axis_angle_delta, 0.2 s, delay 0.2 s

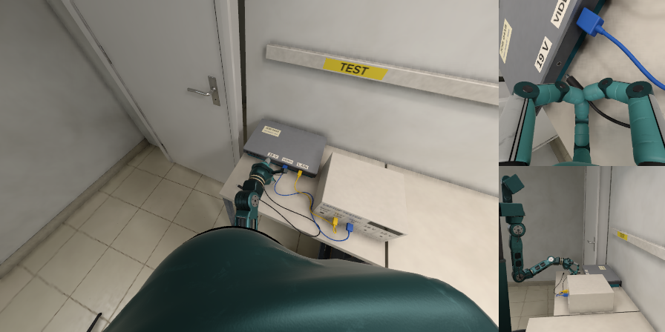R 474 -219 839, 54 -46 -71, -53 47 -71, 1, tips 0 -5 134, 9 5 137, -9 5 137. Base. Head -17 55. Camera 99 -22 1467, 55 -17 -82, -30 -96 0

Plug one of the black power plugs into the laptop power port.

position: 0.3 -0.5 0.0; rotation: 0.51 0.67 -0.54 0.9; gripper: 0.0; thumb: 0.0 0.4 -0.3; index: -1.1 -0.7 -0.9; middle: 1.1 -0.6 -0.8
base: 0.0 0.0 0.0
head: 0.2 -0.1
